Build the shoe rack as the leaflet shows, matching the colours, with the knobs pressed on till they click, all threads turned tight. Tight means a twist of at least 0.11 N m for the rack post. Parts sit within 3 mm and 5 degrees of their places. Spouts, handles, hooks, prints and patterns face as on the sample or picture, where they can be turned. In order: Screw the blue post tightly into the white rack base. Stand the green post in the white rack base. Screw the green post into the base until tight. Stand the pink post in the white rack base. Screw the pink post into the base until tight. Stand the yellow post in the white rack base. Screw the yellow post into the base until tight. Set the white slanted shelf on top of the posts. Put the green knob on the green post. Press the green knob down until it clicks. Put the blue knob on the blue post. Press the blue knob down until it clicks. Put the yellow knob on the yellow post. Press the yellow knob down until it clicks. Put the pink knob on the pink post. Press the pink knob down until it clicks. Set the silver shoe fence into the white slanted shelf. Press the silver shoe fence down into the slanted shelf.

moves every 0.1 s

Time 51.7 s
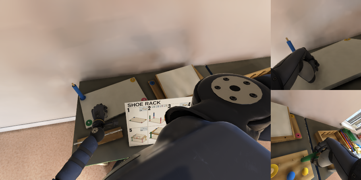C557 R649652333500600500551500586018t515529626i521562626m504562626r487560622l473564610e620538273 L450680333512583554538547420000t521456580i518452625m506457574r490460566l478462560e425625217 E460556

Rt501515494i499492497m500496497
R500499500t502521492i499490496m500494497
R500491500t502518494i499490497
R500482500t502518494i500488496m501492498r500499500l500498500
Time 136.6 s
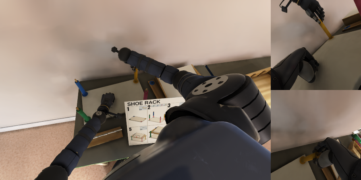C557 R499651394500600500561500579015t508531624i522559626m503563625r487555622l473557609e552605330 L461683352507588547487548413000t521456580i517454624m506457574r490460566l478462560e431618241 E460556

R499501502500491500500t500499500i500502500m500502500r500502500l500502500 L497475499
R500501500500490500500t500498499i500504500m500504500r500504500l500504500 L499458500i500501499
R500494500500492500500t501498499i500505500m501504500r500505500l500505500 L500451499e458468512
R500483500t504492500i500510500m500509500r500512500l500513500 L501449499i500499500e464466512
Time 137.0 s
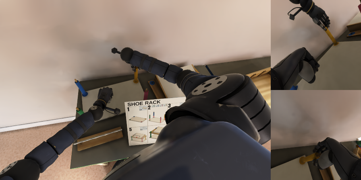C557 R500649393500600500551500586024t507527624i522564626m504567626r487560622l473561609e556604330 L460665351507588547487547413000t521457581i518456623m506457574r490460566l478462560e414607244 E460556

R499473500t507487500i500513500m500512500r500516500l500513501 L500453499498497499500e473469512
R499468499t507490501i499510500m500507500l500511500 L499460500497493498500e482474511
R493463498499500503500t504496501r500508500l500508499e500489510 L500466500495489497500
R484458496499499507500t502501501 L500470500494486496500
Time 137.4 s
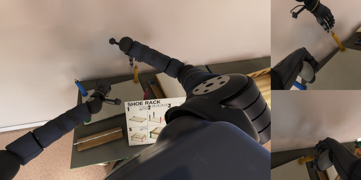C557 R497633393497600500551502586044t514516625i521575626m504576626r487575622l473576609e557600333 L460647351504591542501542409000t521457581i518456623m506457574r490460566l478462560e405596249 E460556

R475457494499499509500t501502500 L499472500493485495500
R469460492499499509500 L497473499493485494500
R467463492499499508500 L494474498494484494500
R467465492498499508500 L492475497495484494500e502491508
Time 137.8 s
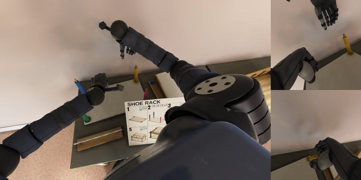C557 R483615390483599498549510587042t515518625i521575626m504576626r487575622l473578609e549597337 L458636350503594534526532409000t521457581i518456623m506457574r490460566l478462560e406592253 E460556

R474472493498499507500 L489476496495484494500
R482480495499500505500 L486478494495484494500
R490489497500500503500 L483484491495484493500
R496496499 L479487490496484493500
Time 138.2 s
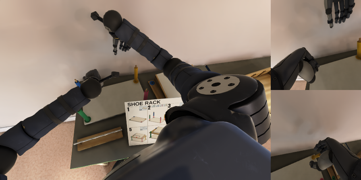C557 R476608388477597497548514587042t515518624i521575626m504576626r487575622l473578609e541595339 L451627346506596528550522416000t521457581i518456623m506457574r490460566l478462560e405590254 E460556

L477490490497485493500
L477490489497485492500e492499494
L477490489497484492500e492498494
L477490489498484493500
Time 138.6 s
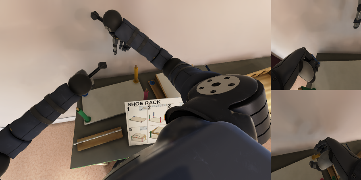C557 R476608388477597497547514587042t515518624i521575626m504576626r487575622l473578609e541595339 L441622341511596526571511430000t521457581i518456623m506457574r490460566l478462560e402590251 E460556

L477491489498484492500
L477490488499484492500
L477490488500484492500
L477490489500484492500
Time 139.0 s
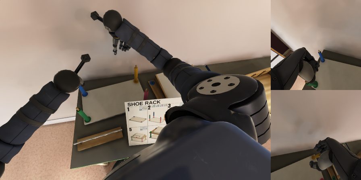C557 R476608388477597497547514587042t515518624i521575626m504576626r487575622l473578609e541595339 L431618337516594528586500450000t521457581i518456623m506457574r490460566l478462560e399591247 E460556

L477490489500485492500e492500491
L478490488501485492500e492500491
L477490488502484492500e493501490
L478490488502484492500
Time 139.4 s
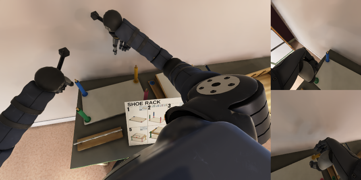C557 R476608388477597497547514587042t515518624i521575626m504576626r487575622l473578609e541595339 L421614332521592535595489472000t521457581i518456623m506457574r490460566l478462560e396592242 E460556

L478490488503484493500
L480491488503485493500
L483493491502488494500
L488495494502492496500
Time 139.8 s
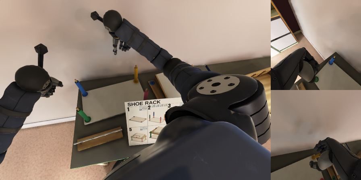C557 R476608388477597497547514587042t515518624i521575626m504576626r487575622l473578609e541595339 L413610328522588543598480491000t521457581i518456623m506457574r490460566l478462560e394593239 E460556

L494498496501496498500
L498499498
hold
hold
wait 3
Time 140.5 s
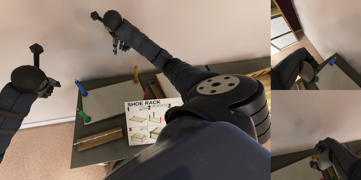C557 R476608388477597497547514587042t515518624i521575626m504576626r487575622l473578609e541595339 L412609327522587543598479493000t521457581i518456623m506457574r490460566l478462560e393594237 E460556

R501498498 L500500500
R502498497
hold
hold
L500500500500499500500
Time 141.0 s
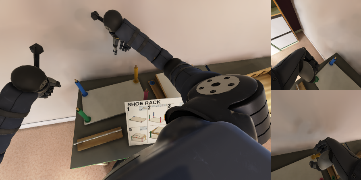C557 R476608387477597497548514587042t515518624i521575626m504576626r487575622l473578609e541595339 L412609327522587543598480493000t521457581i518456623m506457574r490460566l478462560e393594238 E460556

B500500505
B500500516
B500500532
R497499499 L498500498 B500500546
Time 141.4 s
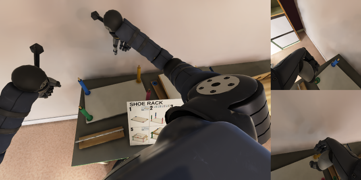C557 R476608387477597497547514587042t515518624i521575626m504576626r487576622l473578609e541595338 L412609327521588543598480494000t521457581i518456623m506457574r490460566l478462560e393594237 E460556

B500500557
R497499498 L497500498 B500500564
B500500569
B500500571
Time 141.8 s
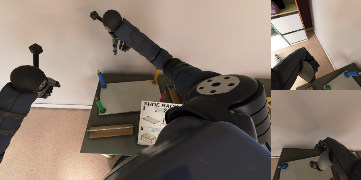C557 R476608387477597497547514587042t515518624i521575626m504576626r487576622l473578609e541595339 L412609327521587544598479494000t521457581i518456623m506457574r490460566l478462560e394594237 E460556

B500500570
B500500565
B500500558
L501500500 B500500548
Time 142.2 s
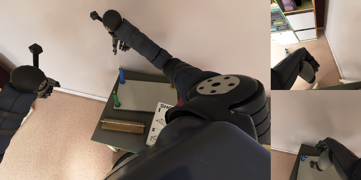C557 R476607387477597497548514587042t515518624i521575626m504576626r487576622l473578609e541595339 L412609327521587544598479494000t521457581i518456623m506457574r490460566l478462560e394594237 E460556

B500500535
R502500501 B500500520
R503500501 L502500501
R503500501 L503500502 B495500497
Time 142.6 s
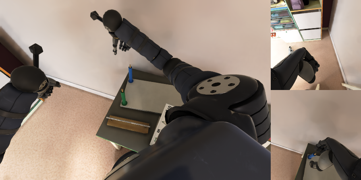C557 R476607387477597497548514587042t515518624i521575626m504576626r487576622l473578609e541595339 L412609327521587544598479494000t521457581i518456623m506457574r490460566l478462560e394594238 E460556

B487500492
B479500487
L502497496 B472500483
B464501479
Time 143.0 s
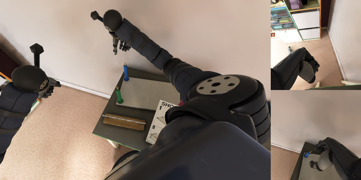C557 R476608387477597497548514587042t515518624i521575626m504576626r487576622l473578609e541595338 L412610327521588543598479494000t521457581i518456623m506457574r490460566l478462560e394594237 E460556

R502499499 B457501475
L502499500 B451501473
R502499499 B446501471
B441502467
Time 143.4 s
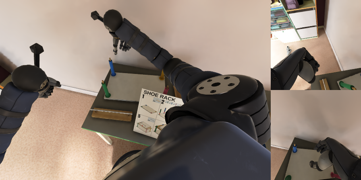C557 R477608387477597497548514587042t515518624i521575626m504576626r487576622l473578609e541595338 L412610327521588543598479494000t521457581i518456623m506457574r490460566l478462560e394594237 E460556

L501499498 B437502465
B434502465
B432502464
B430503462
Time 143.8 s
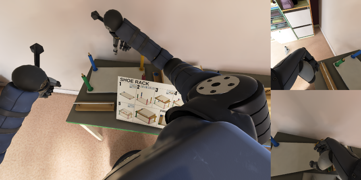C557 R477608387477597497547514587042t515518624i521575626m504576626r487576622l473578609e541595339 L412609327521588544598480494000t521457581i518456623m506457574r490460566l478462560e394594238 E460556

R500500499 B430503462
B431503463
B433502465
B435502466
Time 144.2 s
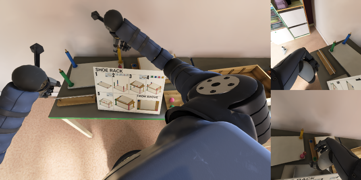C557 R477608387477597497547514587042t515518624i521575626m504576626r487576622l473578609e541595339 L412609327521588544598480494000t521457581i518456623m506457574r490460566l478462560e393594238 E460556

B438502467
B442502468
B447502472
R499500500 B453502475
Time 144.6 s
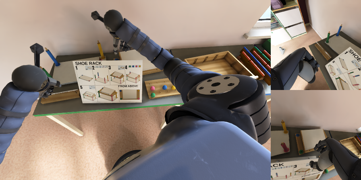C557 R477607388477597497547514587042t515518624i521575626m504576626r487576622l473578609e541596339 L412609327521587544598480494000t521457581i518456623m506457574r490460566l478462560e393594238 E460556

B459501479
B466501483
R496501501 L497501500 B473501486
B481501490
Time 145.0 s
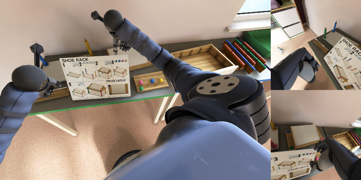C557 R476607388477597497547514587042t515518624i521575626m504576626r487576622l473578609e541596339 L412609327521587544598480494000t521457581i518456623m506457574r490460566l478462560e393594238 E460556

B489501495
B498501497
B506501491
B516500479
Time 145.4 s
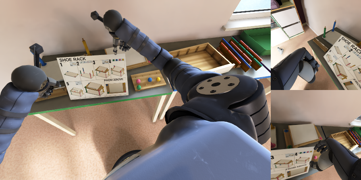C557 R476607388477597497547514587042t515518624i521575626m504576626r487576622l473578609e541596340 L412609327521587544598480494000t521457581i518456623m506457574r490460566l478462560e393594238 E460556

R500501502 B525500465
R502502503 L501501504 B534499454
B541498443
R501501503 L501501503500501500500 B548497435
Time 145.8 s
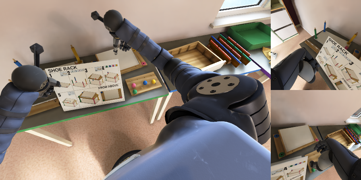C557 R477607388477597497548514587042t515518624i521575626m504576626r487576622l473578609e541596339 L412609327521587544598479494000t521457581i518456623m506457574r490460566l478462560e394594238 E460556

B553497430
B557496425
B560495421
R502501501 L501500502 B561495421
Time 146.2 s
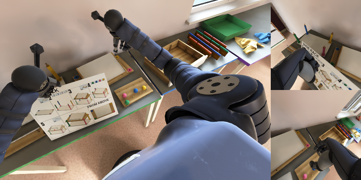C557 R477607388477597497548514587042t515518624i521575626m504576626r487576622l473578609e542595339 L412609327522587544598479493000t521457581i518456623m506457574r490460566l478462560e394594238 E460556

B559495424
B557495427
B554496433
B548496441
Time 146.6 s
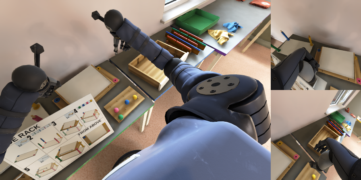C557 R477608387477597497547514587042t515518624i521575626m504576626r487576622l473578609e542595338 L412609327522587544598479493000t521457581i518456623m506457574r490460566l478462560e394594237 E460556

B541497449
R500499498 L501499498 B534498459
B526498471
B516499481
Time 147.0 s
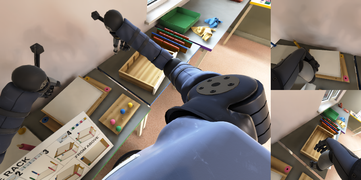C557 R477608387477597497547514587042t515518624i521575626m504576626r487576622l473578609e542595338 L412610327522587543598479493000t521457581i518456623m506457574r490460566l478462560e394594237 E460556

R500498497 L500498496 B507499493
R499497497 L500498495
hold
L500500499500499500500
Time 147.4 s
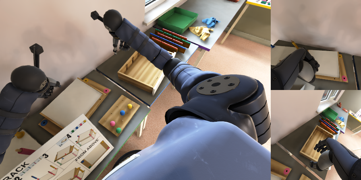C557 R476607388477597497547514587042t515518624i521575626m504576626r487576622l473578609e541595339 L412609327522587544598479493000t521457581i518456623m506457574r490460566l478462560e394594238 E460556

hold
hold
hold
hold
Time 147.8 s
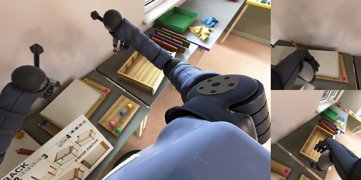C557 R476608387477597497547514587042t515518624i521575626m504576626r487576622l473578609e541595339 L412610327521587544598479494000t521457581i518456623m506457574r490460566l478462560e394594237 E460556

hold
R500500499
R500500500 B500500500
Le492489500
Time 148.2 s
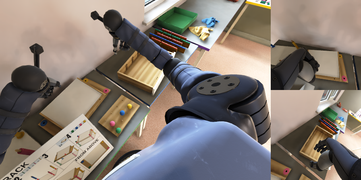C557 R476607387477597497548514587042t515518624i521575626m504576626r487576622l473578609e541595339 L412609327521587544598479494000t521457581i518456623m506457574r490460566l478462560e394594238 E460556

Le484477499
Le481471499
Le483470500
R500500500 Le485469501
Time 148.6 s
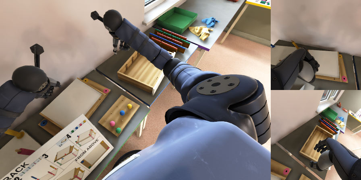C557 R476607387477597497547514587042t515518624i521575626m504576626r487576622l473578609e541595339 L412610327521587544598480494000t521457581i518456623m506457574r490460566l478462560e387583238 E460556

Le487469501
Le492479501
hold
hold
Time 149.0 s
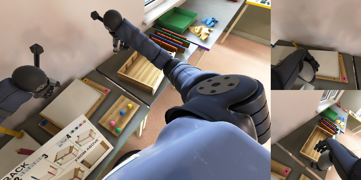C557 R476608387477597497547514587042t515518624i521575626m504576626r487576622l473578609e541595339 L412610327521587544598480494000t521457581i518456623m506457574r490460566l478462560e383574238 E460556

hold
R494505498500500502500t500493500i500507500m500507500r500507500l500507500 L496506498498497499500
R486512496500499504500t500485500i500516500m500515500r500516500l500513500 L491512496497493497500
R479519494500499505500t500483500i500517500m500516500r500517500l500513499 L487519493496489495500
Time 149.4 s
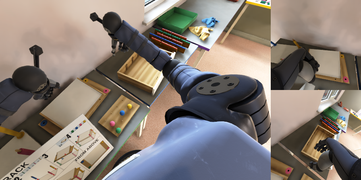C557 R473610387474597497546515587056t515512625i521583626m504582626r487583622l473585609e540597338 L410612326521588543597477499000t521457581i518456623m506457574r490460566l478462560e383575237 E460556

R473523493500499507500 L483524491495486494500
R470526492499499508500l500504498 L481526490495485494500
R469527491499499508500 L480526490495485493500e501508495
R468528491499499508500 L481527490495484492500e501508495
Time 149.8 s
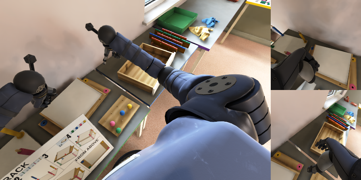C557 R460621383464593495543521588078t515500625i521594626m504593626r487594622l474591609e535603333 L402623322520589540592469522000t521457581i518456623m506457574r490460566l478462560e384580235 E460556

R468528491499499509500 L481527491496484492500
R468528491499499509500 L480527490496485492500
R468528492500499509500 L480527490497485492500
R468528492499499509500 L481527489498484492500
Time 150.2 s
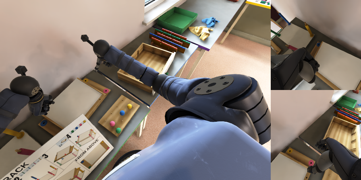C557 R445633380452587493538528588078t515500624i521594626m504593626r487594622l474591608e529609327 L393636318522589540580460545000t521457581i518456623m506457574r490460566l478462560e385585232 E460556

R468528491499499509500e487508489 L480527489498484492500
R468528491499499509500 L480527490499485491500
R468529491499499508500 L481527490500485491500
R469529492499499508500 L482527490500484492500e502508492
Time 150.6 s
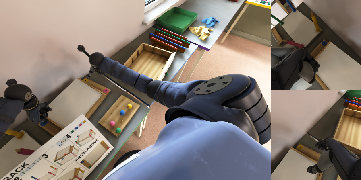C557 R430646376441580490533534588078t515500624i521594626m504593626r487594622l474591608e522612321 L385648313524587544560451563000t521457581i518456623m506457574r490460566l478462560e386590229 E460556

R471529492499499508500 L482527490501484492500e502507493
R476529493498499508500 L485528491502485492500
R482529495498499507500 L489529493502487492500
R490524498499500505500 L494525496501491495500
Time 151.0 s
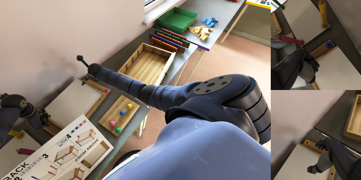C557 R419659373432573487526540588078t515500624i521594626m504593626r487594622l474591608e515614317 L378660310524583551538444573000t521457581i518456623m506457574r490460566l478462560e388594226 E460556

R497518499 L498518499500495498500
R500510500 L500509500
hold
hold
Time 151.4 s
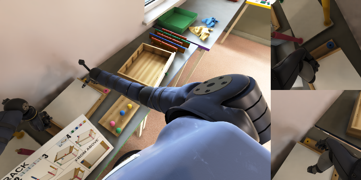C557 R418664373431571487526541587078t515500624i521594626m504593626r487594622l474591608e514614315 L377665310523582552533443575000t521457581i518456623m506457574r490460566l478462560e389596227 E460556

hold
L500500500i499494502
Lt500499507i498487504m500500504r500500501
Lt498506527i498470506m499497520r500502513l500501505
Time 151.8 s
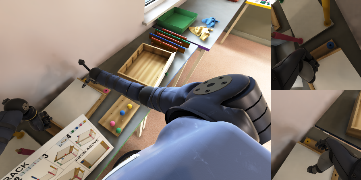C557 R418664373431571487526541587078t515500624i521594626m504593626r487594622l474591608e514614315 L377665310523582552534443575000t521456582i517452625m506457575r490460566l478462560e389596227 E460556

Lt496530542i500454503m498477542r498490539l500499526
Lt495553533i503458499m498445544r497453553l496475546
Lt496548515i505468495m499448528r496436539l493445539
Lt498527501m500465508r500453516l494441516
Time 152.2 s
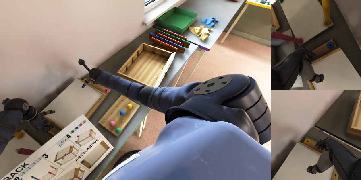C557 R418664373431571487526541587078t515500624i521594626m504593626r487594622l474591608e514614315 L377665310523582552534443575081t516502625i519402626m504411625r487420622l474438607e389596227 E460556

Lt500509499m500483500r501478500l498460497
Lt500504499r501489498l500482494
Ll501492496
hold
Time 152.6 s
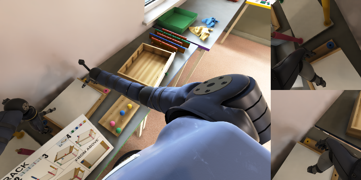C557 R418664373431571487526541587078t515500624i521594626m504593626r487594622l474591608e514614315 L377665310523582552534443575096t515512623i521399626m504394625r488395622l472397603e389596227 E460556

Ll500498499
R500503500 L500503500t500490502i500504500m500507500r500507500l500506503
R500510500 L500510501i500508500m500512500r500513500l500509505
R500516500 L500516501t500491501m500511500
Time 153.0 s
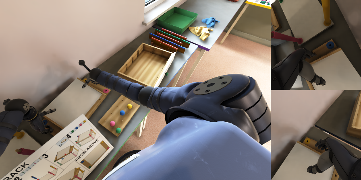C557 R418666373431571487526541587078t515500624i521594626m504593626r487594622l474591608e514614315 L377667310523582552534443575088t515505624i520404627m504401625r488401621l472401605e390597228 E460556

R500518501 L500518500t500495500i501500498m500505500r500505500l500501501
R501518500 L500518500i500500499m500502500r500501500l500501501
R500517499 L500518501t500495501i500501500m500503500
R499515497 L502515503t500499500i500501500m500501500
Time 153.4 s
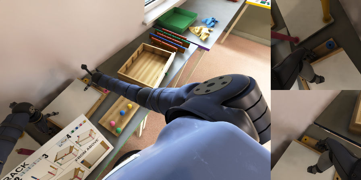C557 R418674373431571487526541587078t515500624i521594626m504593626r487594622l474591608e511614314 L377676310523582552534443575078t515499625i521406625m504407625r488406621l472405607e393599230 E460556

R497508494 L504508506
R495503490 L506502509
R494501488 L506500511
R494500488 L506500511
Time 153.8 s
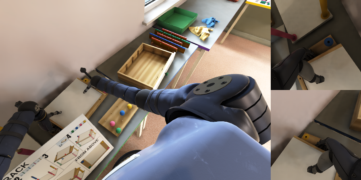C557 R416676370431571488526540588080t515500624i521594626m504595625r487595622l474591608e510615312 L379678314523582552534443575079t515499625i521406625m504406625r488405621l472405607e396600234 E460556

R493500487i500499500e499502497 L507499512
R492500487i500497500r500497500 L508499513i500502500r500502501
R492500489i500494500m500493500r500495500l498503499 Li500504501m500506501r500505501
R492499490i500493501m500491500r500493500 L507499510i500507501m500509501r499507501
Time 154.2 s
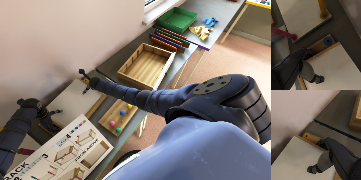C557 R416676368432572489527539588085t515500624i521599624m504600625r487599621l473595607e510615311 L379677315522584550534446577084t515499625i521401624m504400624r488400621l472405607e397599237 E460556

R492497491i500491501m500489500r500491501 L507497510504500498500i500508502m500511502r499509501
R492493492i500489502m500487501r500490501 L507493509i499510502m499512502r499510501
R493488492i500488502m500486501r501488501 L507488509m499514502r500512501e495496498
R493486491i500487502m500485501r501488501l500499500 L507484509i499512501m499515501r500513501
